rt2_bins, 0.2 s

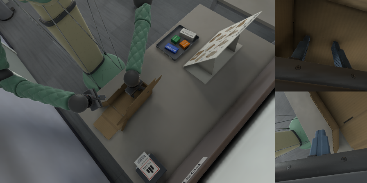R 541 -303 118, -6 51 -86, 84 -43 -32, 0. L 654 -144 21, 0 0 -100, -8 -100 0, 50. Base. Camera 941 -374 929, -29 25 -93, 80 59 -9

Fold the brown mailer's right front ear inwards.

0 119 123 127 131 140 106 255 128 127 126 128 128 127 138 128 128 128
